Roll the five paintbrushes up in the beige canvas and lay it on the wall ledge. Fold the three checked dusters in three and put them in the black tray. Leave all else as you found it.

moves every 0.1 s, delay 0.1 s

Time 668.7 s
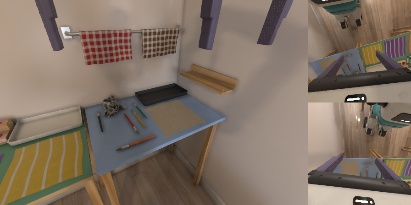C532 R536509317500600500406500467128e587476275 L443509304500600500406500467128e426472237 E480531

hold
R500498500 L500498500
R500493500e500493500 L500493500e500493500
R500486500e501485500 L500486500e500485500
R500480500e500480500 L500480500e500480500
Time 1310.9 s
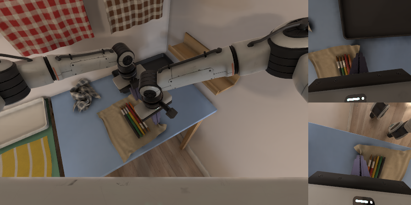C556 R501637319507600506418509443002e563537306 L478637352507600507582491556002e417553301 E500556

R493494495499500501500 L492494495498499502500
R492495494499500501500 L492495495
R491495494499500502500 L492495494499500501500
R491496494499500502500 L491496493499500502500
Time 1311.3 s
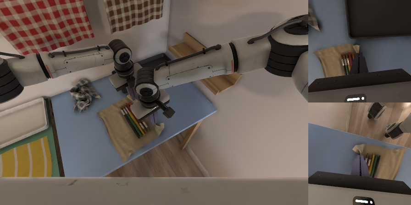C556 R498634317506600504418507443002e562536306 L475634350505600505582493557002e414551300 E500556

R491497494499500501500 L491497494
R491499493499500501500 L492499494499500501500
R491500494499500502500 L491500494498500502500
R491501494498500502500 L491501493
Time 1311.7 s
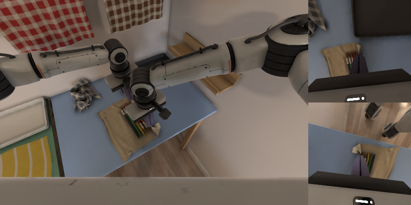C556 R494632314504600503418505443002e561536306 L471632347503600504582495557002e410550299 E500556

R491502494498500502500 L491502493498500502500
R491502493499500502500 L490503493
R491502494 L491503494499500502500
R492503495499500501500 L492503495
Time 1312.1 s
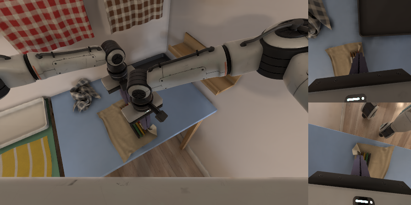C556 R490633311501600501418501443002e559538306 L467633344500600502582499557002e408550298 E500556

R493504495 L493504495
R493505495 L493505494
R493505495 L493505495
R494505496 L494504496
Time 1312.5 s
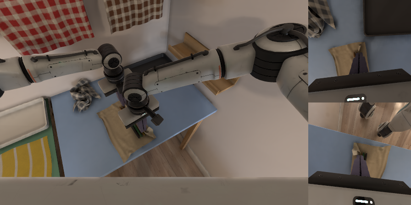C556 R487635309500600500418500443002e557539306 L463635341499600501582500557002e405550297 E500556

R495504497 L495504497
R496503497 L497503498
L498501499
L499500499
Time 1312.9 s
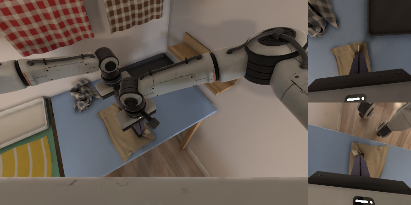C556 R484636307500600500418500443002e554541306 L461637340499600501582500557002e403551296 E500556

R500500500
hold
hold
R500500499500500500510 L500500500500500500507
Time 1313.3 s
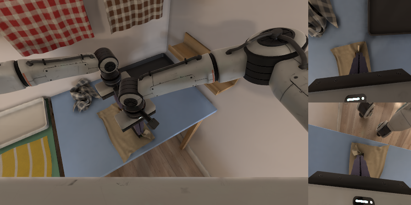C556 R484637307500600500418500443002e554541306 L461637340499600501582500557002e403551296 E500556

R500501499500500500514 L500501500500500500514
hold
hold
L500500501
